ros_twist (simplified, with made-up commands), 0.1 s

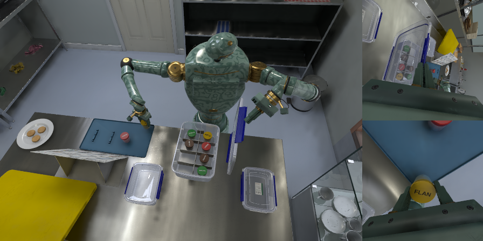R 304 -449 83, 0 0 -100, -47 -88 0, 55. L 506 125 426, 40 -66 -64, -8 -72 69, 2. Base. Camera 1055 -80 1204, -57 -10 -82, -7 100 -7

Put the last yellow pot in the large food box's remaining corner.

right_twist: {linear: {x: 0.015, y: 0.015, z: 0.242}, angular: {x: 0.00, y: -0.02, z: 0.04}}
right_gripper: {position: 0.047}
left_twist: {linear: {x: 0.000, y: 0.000, z: 0.000}, angular: {x: 0.00, y: 0.00, z: 0.00}}
left_gripper: {position: 0.000}
cmd_vel: {linear: {x: 0.000, y: 0.000}, angular: {z: 0.00}}
